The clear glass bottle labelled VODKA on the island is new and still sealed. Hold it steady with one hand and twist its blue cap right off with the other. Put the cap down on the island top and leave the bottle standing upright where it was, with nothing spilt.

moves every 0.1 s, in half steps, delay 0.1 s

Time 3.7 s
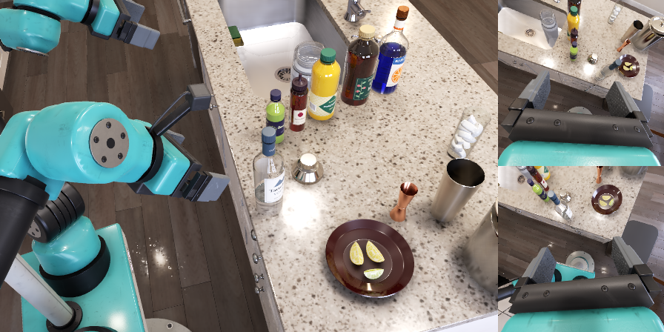C551 R477622348547577544567503425094 L446623441572561533542499409094

hold
R501502502503504503500 L502504496
R502504506505510506500 L503510492501498502500
R506508513512522514500 L508522482504492505500
R508514522521536521500 L515536471507488505500
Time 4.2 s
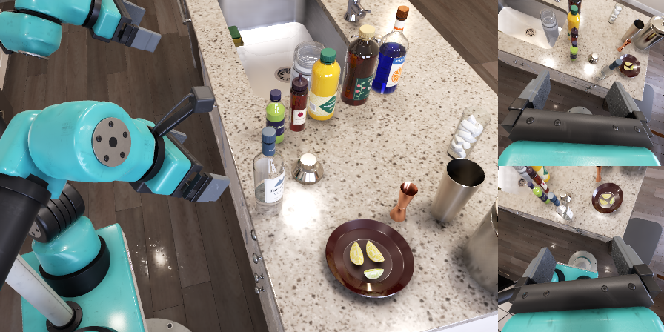C551 R478623349546577544559510420094 L447626439570562536544501410094

R513518531529550530500 L521552458510486505500
R516524537534562539500 L526564448512482505500
R520528538537572545500 L534576439518478503500
R520528541537576545500 L537584433523476499500
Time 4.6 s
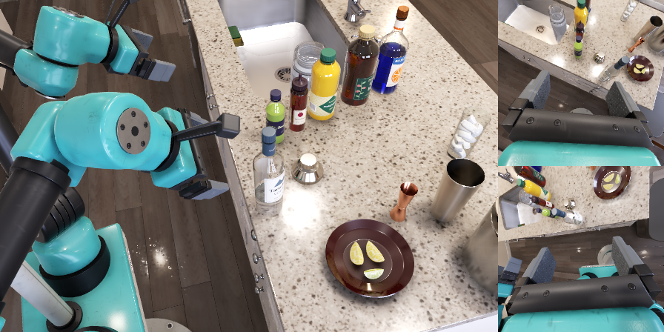C551 R481628357544579542511542410094 L453640428562560551556512418094

R520528541537576545500 L539588432526478496500
R520528541535578544500 L542590432529482493500
R518528542534580545500 L543592433529484491500
R518528542534580545500 L545592436528488486500
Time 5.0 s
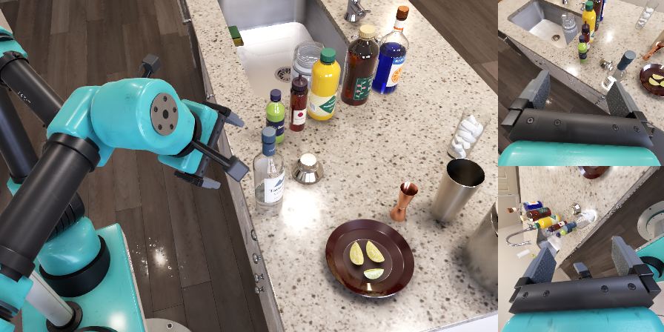C551 R485634366540583538445555437094 L462660413555543571569525432094

R518528542532582543500 L545592439527492482500
R518530542530584543500 L548594442525496480500
R518530542528584542500 L552596447521500479500
R520530541527586540500 L554600453517504477500
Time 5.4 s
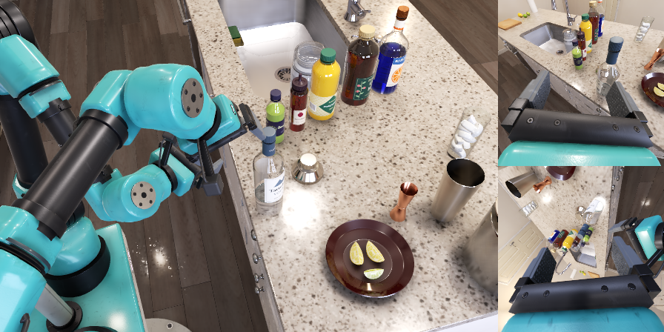C551 R489640375535587533408538497094 L472681400557520580575526439094

R520530541526588541500 L555602463510506475500
R517530541524588540500 L554600474505506475500
R518530542523590538500 L553596488500506476500
R517530541520588535500 L547582502496504477500
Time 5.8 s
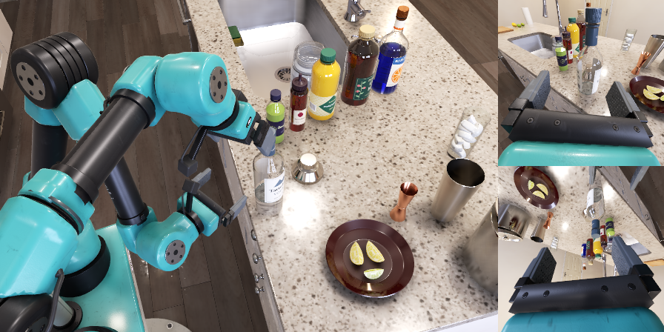C551 R493647385529592527423506563094 L484703394563505578577515437094

R516526537516580531500 L539564511494502481500
R513522531512568526500 L530552516494500484500
R508516522509550519500 L520536517494500487500
R507510515505532512500 L513520512496500493500
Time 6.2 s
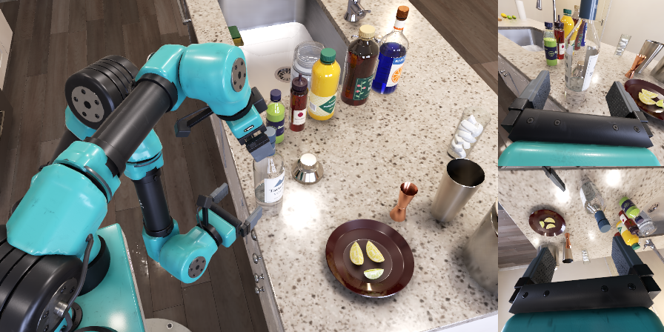C551 R496652391523595522465487593094 L491715397563500578577502437094

R504504507502516506500 L507510508497500497500
hold
hold
R500500500500502500500 L503500503
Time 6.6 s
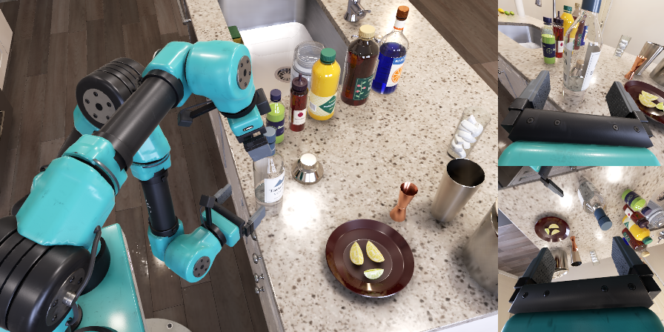C551 R497652392522595522472485595094 L492716398563500578578500437094

R501502504501508502500 L517500520
R504506507503516503500 L533500541
R507512515507532508500 L547500560
R510516523509548513500 L556500570
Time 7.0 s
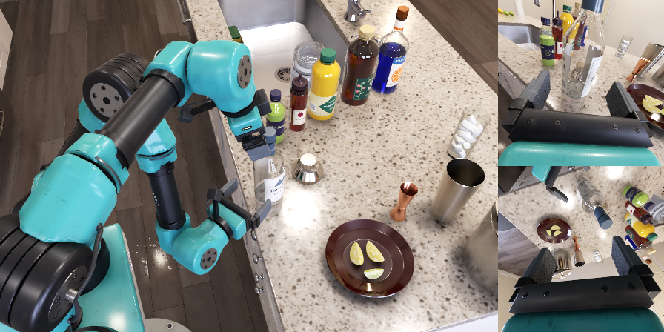C551 R497653394523595521487482597094 L499716406563500578578500437094

R513522531510564521500 L551500564
R516524534510578523500 L540498552
R517528538508584525500 L529498536
R517528538505586524500 L517500522502500499460
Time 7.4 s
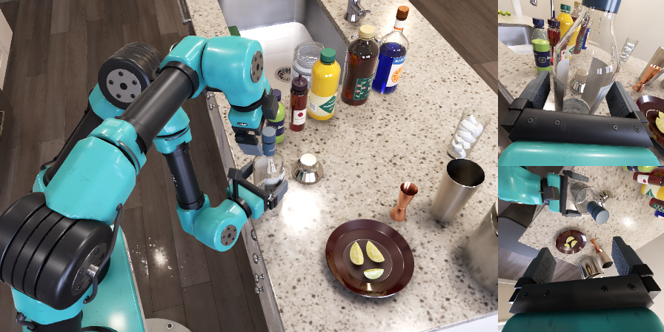C551 R500658402517597516543478587094 L508716418563500578578500437094

R516528537504588523500 L508500509502500499460
R514530538501588523500 L503500503500500500460
R516530537500590521500 L500500500500500500460
R516530537496588520500 L500500500500500500490
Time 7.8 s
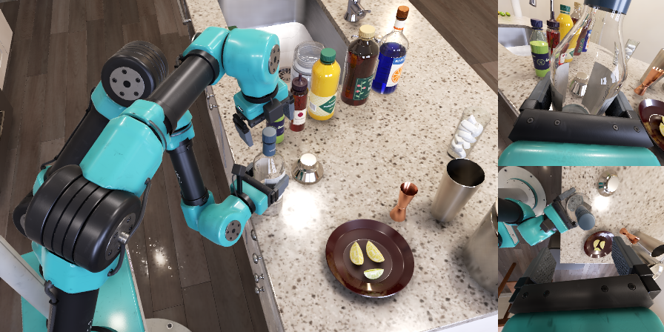C551 R504665410509599508591489539094 L509716419563500578578500437078

R515524532493578517500 L500500500500500500490
R512522529493568514500 L500500500500500500490
R509516519495548510500
R505510512495528504500
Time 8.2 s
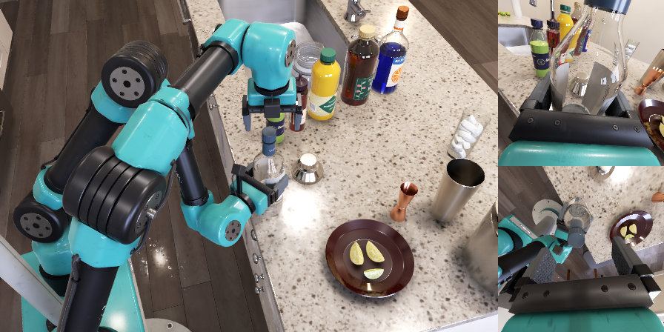C551 R507669416500600500599500488094 L509716419563500578578500437078

R501504504498514501500
hold
hold
hold
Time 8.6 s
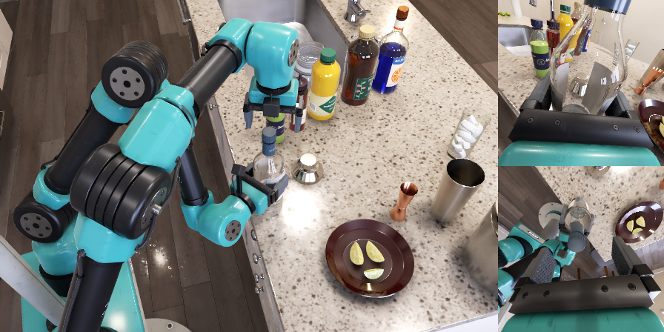C551 R507670417500600500599500484094 L509716419563500578578500437078

R494512500500500500460
R486526499500500500460
R489534499500500500460
R493536498500500500460
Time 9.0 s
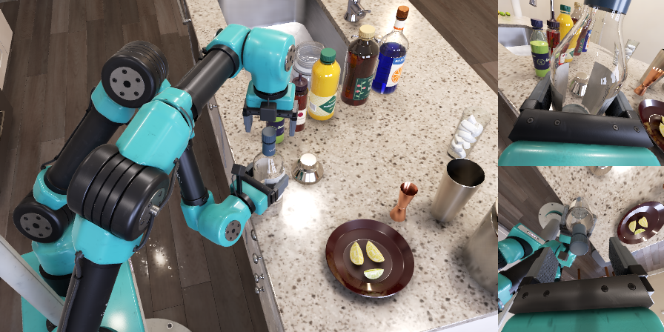C551 R505675417500600500599500484076 L509716419563500578578500437078

R497530500500500500468
R498518501
R500508500
hold
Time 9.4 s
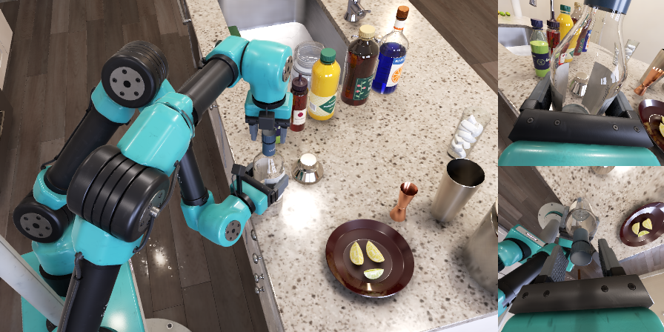C551 R504679417500600500599500483049 L509716419563500578578500437078

hold
R500500500500500500460
R500500500500500500460
R500500500500500500465
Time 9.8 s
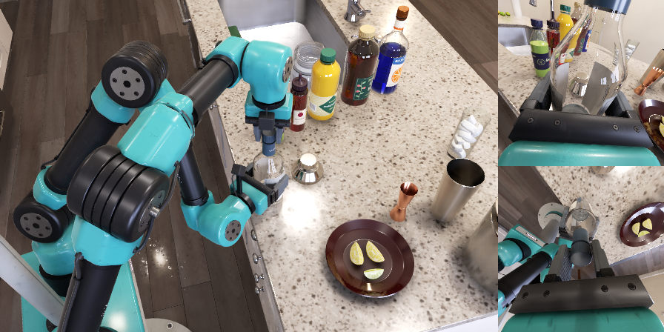C551 R504679416500600500599500483031 L509716419563500578578500437078

hold
hold
hold
R500500500500478500500
R500500500500450500500
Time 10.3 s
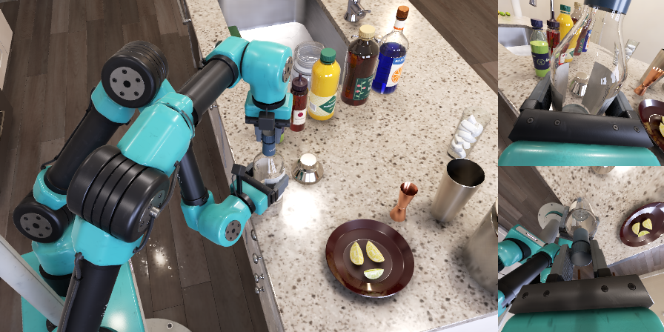C551 R504679416500600500599500489031 L509716419562500578578500438078

R500498500500422500500
R500498500500404500500
R500498500500396500500
R500498500502394499500
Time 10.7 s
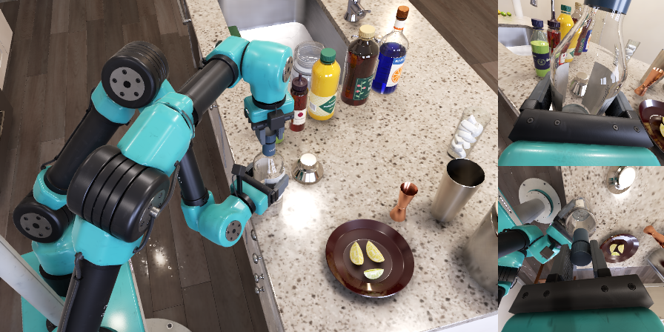C551 R504679416500600500584500554030 L509716419563500578578500437078

R500498500500396497500
R500498500499398498500
R501498502499396498500
R500498500502396499500
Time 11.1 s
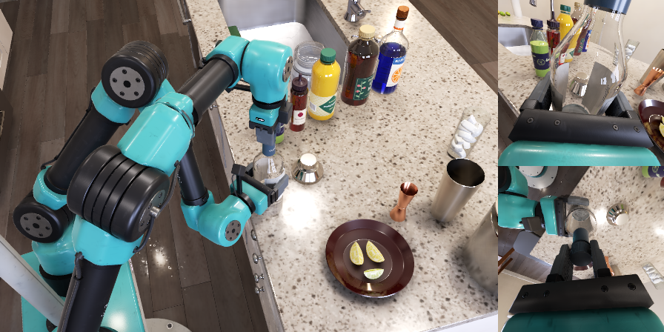C551 R504679417500600500521501598030 L509716419563500578578500437078

R500498500502396499500
R500498500500396497500
R501498502500396497500
R501498502502398499500
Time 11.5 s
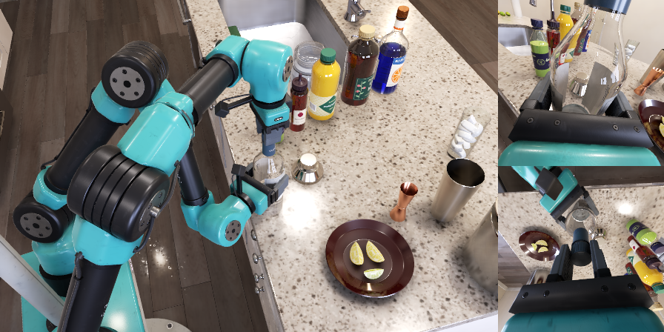C551 R504679416500600499445500584030 L509716419563500578578500437078

R501498502502396499500
R500498500502396499500
R500498500502396499500
R500498500503396497500
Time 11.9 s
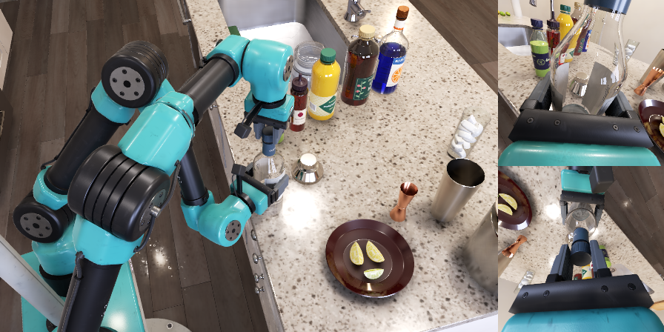C551 R504679416499600499402500519030 L509716419563500578578500437078

R501498502502398499500
R501498502502396499500
R500498500502396499500
R500498500502396499500
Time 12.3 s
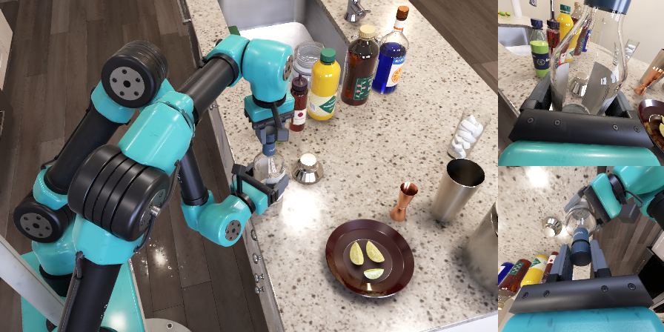C551 R504679416500600499423499436030 L509716419563500578578500437078

R500498500502398499500
R500498500503396500500
R500498500503396500500
R500498503502396499500
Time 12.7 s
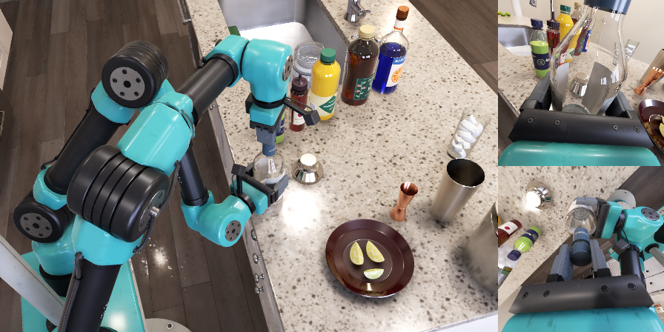C551 R504678416500600499482499402030 L509716419563500578578500437078

R498498501502398499500
R500498500501396502500
R500498500501396502500
R500498500500412500500
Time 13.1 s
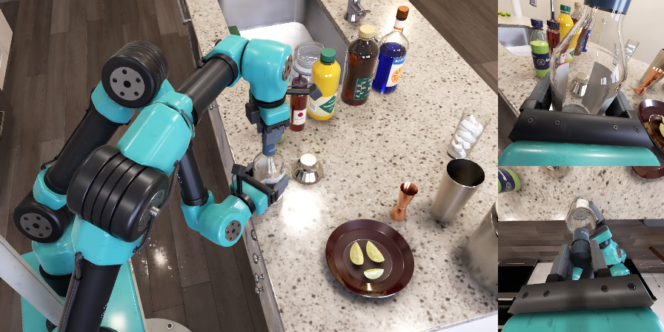C551 R504678416500600499564499423030 L509716419563500578578500437078

R500498500502432499515
R500498500501458502513
hold
R500502500500498500500
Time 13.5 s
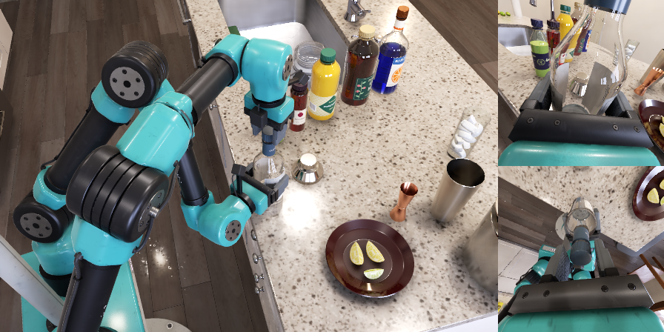C551 R504678417500600500581500442043 L509716419563500578578500437078

hold
R500500500500526500500
R500498500500560500500
R500500500500578500500
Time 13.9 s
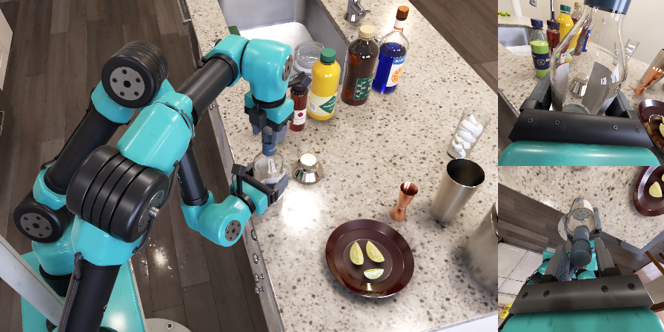C551 R504678416500600500567500426043 L509716419563500578578500437078

R500500500500586500500
R500500500501578502500
R500500500501564502500
R500500500500540500500
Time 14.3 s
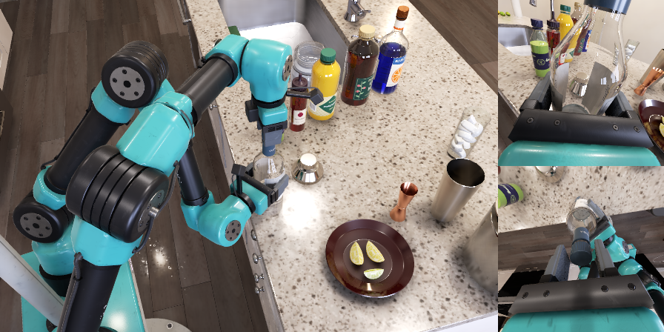C551 R504678416500600500515500401043 L509716419563500578578500437078

hold
hold
R500500500500500500460
R500500500500500500460
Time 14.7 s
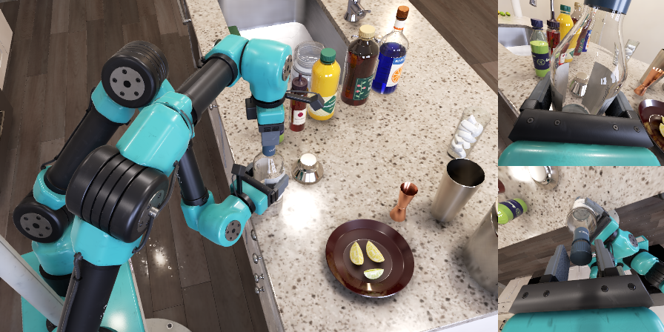C551 R504678416500600500508500400040 L509716419563500578578500437078

R500500500500500500460
hold
R500500500500498500500
R500500500500472500500
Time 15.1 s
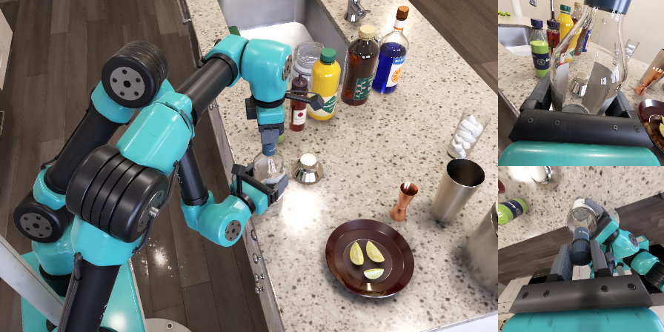C551 R504678417500600500509500400031 L509716419563500578578500437078

R500500500500434500500
R500500500499412498500
R500500500499408498500
R500496500499422498500
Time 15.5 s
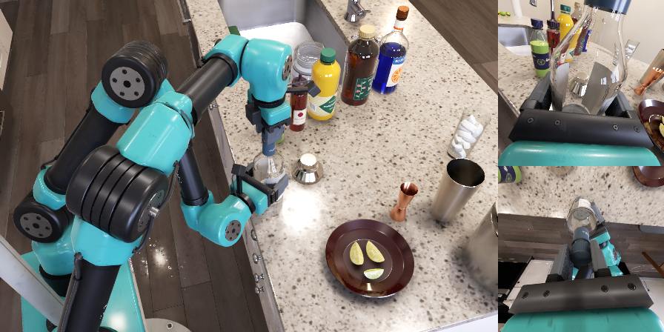C551 R504678416500600500568500427031 L509716419563500578578500437078

R500490500499446498500
R500490500500470500500
hold
hold
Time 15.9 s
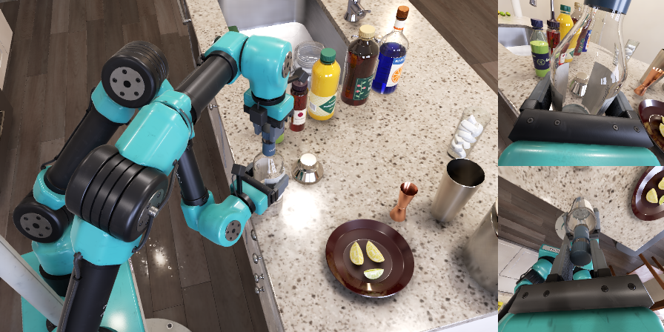C551 R504676416500600500581500442031 L509716419563500578578500437078

R503490500
R506478500
R517462498
R536456498
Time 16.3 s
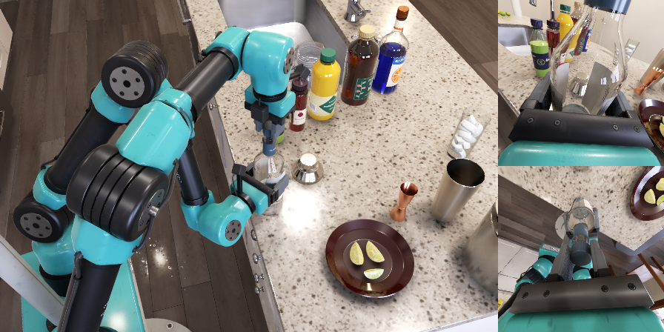C551 R507670416500600500581500441031 L509716419563500578578500437078

R568482496500506500500
R594518495500512500500
R604554494500514500500
R598578494499514498500
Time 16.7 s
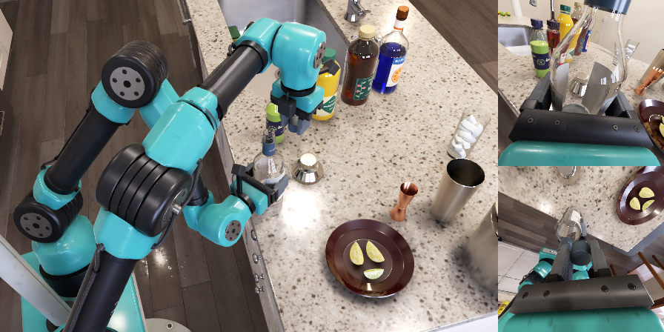C551 R524674416500600500577500436031 L509716419563500578578500437078

R588596495499514498500
R578604495500514500500
R565612496502516499500
R557620495502516499500
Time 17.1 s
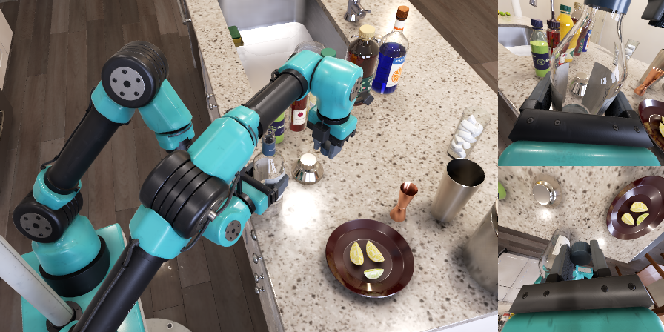C551 R542696415500600500569500428031 L509716419563500578578500437078

R544622496500514500500
R533624498500514500500
R520620499502514499500
R513614499502514499500
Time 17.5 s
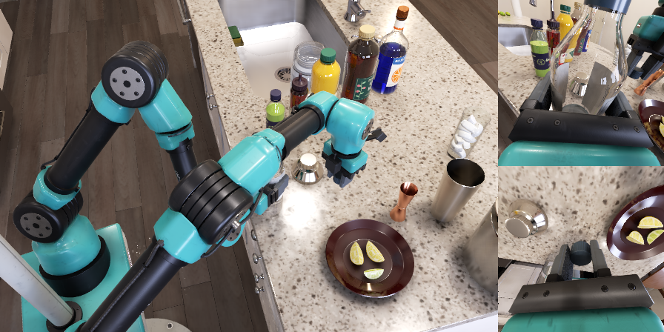C551 R550723415500600500561500421031 L509716419563500578578500437078

R507602499500510500500
R502584499500506500500
R500568500
R498552501
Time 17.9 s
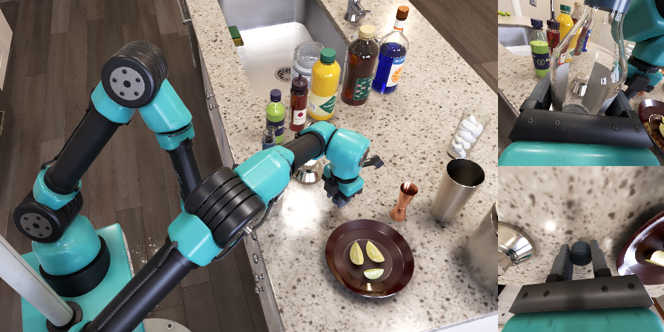C551 R551742415500600500556500417031 L509716419563500578578500437078

R500532500
R499520498
R500510500
hold
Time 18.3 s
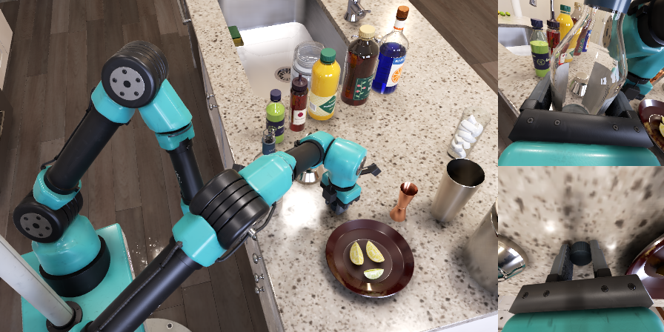C551 R550747415500600500556500417031 L509716419563500578578500437078

hold
R500504500499500498529 L502500499500500500516
hold
L500500500
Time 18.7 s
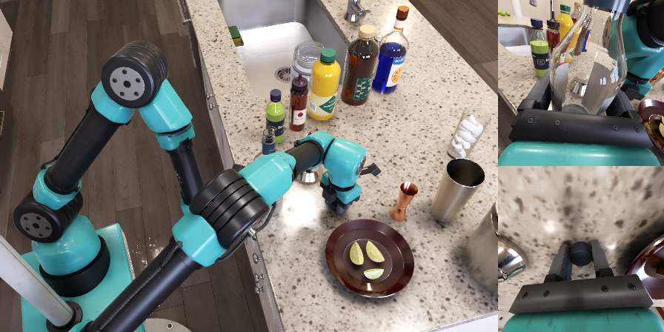C551 R550748415500600500556500417043 L509716419563500578578500437090

hold
hold
hold
R500494500
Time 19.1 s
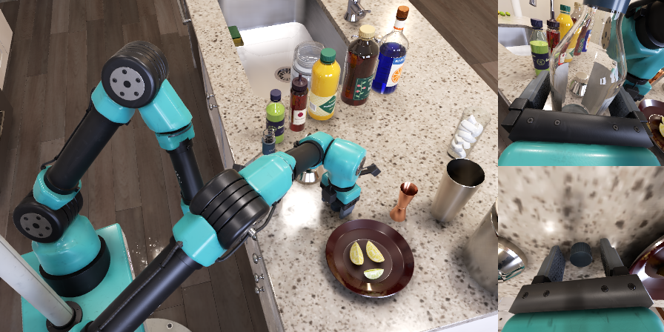C551 R550747415500600500556500417060 L509716419563500578578500437094

R500484500
R499464493 L495500494
R496444483 L487500482
R491428468505500496534 L471498464
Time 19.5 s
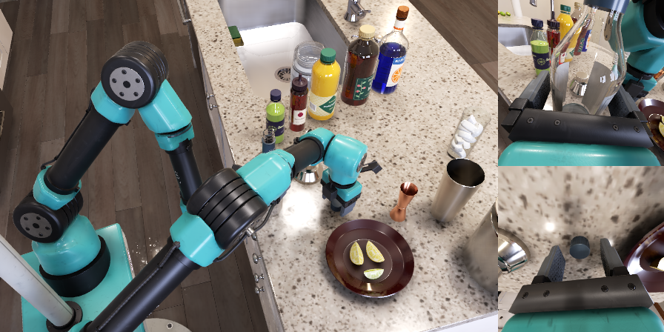C551 R550740413500600500556500417060 L508716418563500578578500437094

R486424451511500488500 L454498444
R485426437514500483500 L444492430495500504500
R482432425516500478500 L439488423489500509500
R480442419517500477500 L438478426480500517500
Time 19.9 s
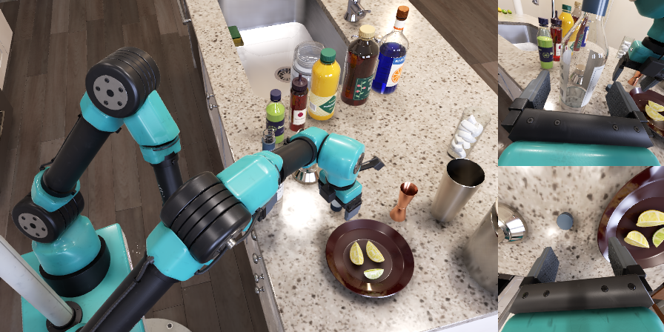C551 R546723397515598511556501417094 L494714401563507577577500437094

R477448416517500477500 L442464431473500524500
R477454416517500477500 L452450441467500526500
R478458413517500477500 L462442453469500525500
R480464419516500478500 L475446469475500520500
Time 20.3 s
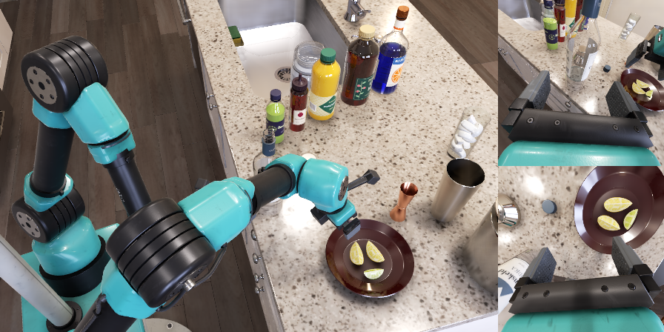C551 R542714381530593523557502418094 L485704390560532573577500437094

R482472434514500483500 L487462485483500514500
R486482451511500488500 L495478494491500508500
R491488468506500492500 L497490497
R496494483
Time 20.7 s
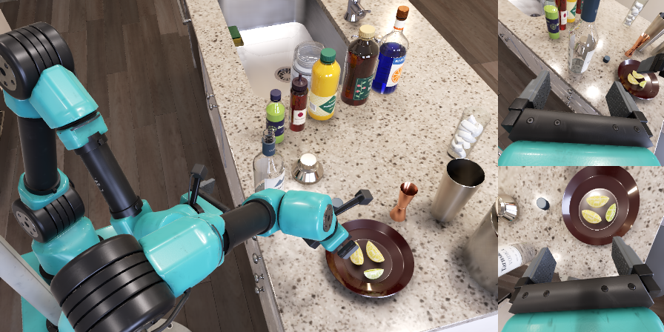C551 R539710369539587530557503418094 L483699388558542570577500436094

hold
hold
hold
hold
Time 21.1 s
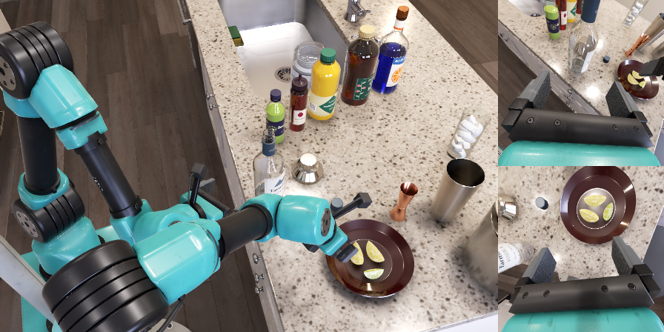C551 R539709368540587530557503418094 L483698388558542570577500436094

hold
hold
hold
hold
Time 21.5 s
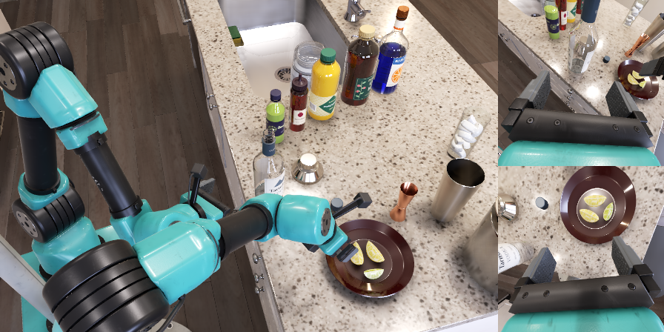C551 R539709368539587530557503418094 L483699388558542570577500436094

hold
hold
hold
hold
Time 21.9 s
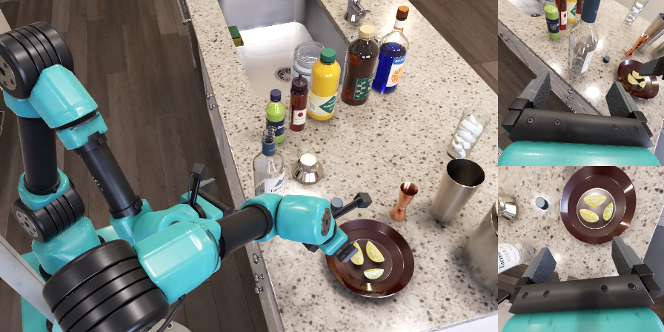C551 R539709368539587530557503418094 L483699388558542570577500436094

done
